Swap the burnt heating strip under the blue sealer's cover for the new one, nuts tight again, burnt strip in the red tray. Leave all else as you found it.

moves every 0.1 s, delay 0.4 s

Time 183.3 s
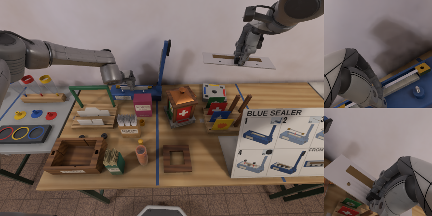C551 R564565361500600500512500599007t517539634i526562635m507562635r489547560e637529295 L458644413517598512500512401000t519456622i520443623m507453575r489455566e401546331 E502550

Lt500497499i500502499
L500500499t500501500i500499500m500500502r500501502
Lt499504501i499495501m500501504r500501504
L500499498t499505501i499494501m500500505r500501504
Lm500500502
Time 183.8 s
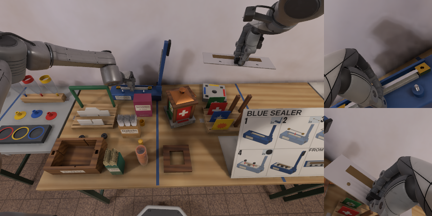C551 R564565361500600500512500599007t517539634i526562635m507562635r489547560e637529295 L458645413517598512500512401000t519456622i520443623m507453575r489455566e401546331 E502550

Lm500499502
L500495498t500501500
L500488498
L500483496499500502500
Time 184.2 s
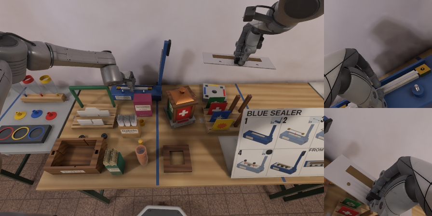C551 R564565361500600500512500599007t517539634i526562635m507562635r489547560e637529295 L458645413517598512500512401000t518461622i519437624m507453579r489457571e401546331 E502550

L500480491499500505500
L501480487498500507500
L501484485498500508500
L501489488498500506500
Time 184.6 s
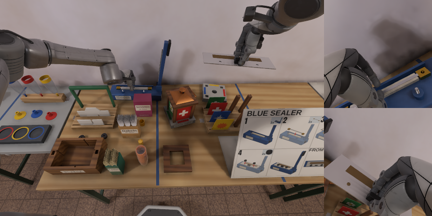C551 R564565360500600500512500599007t517539634i526562635m507562635r489547560e637529295 L458641413516598511499512401001t518461622i519436624m507453580r489457571e401543331 E502550

L500495494499500503500
hold
Rt504516495m499491496
hold
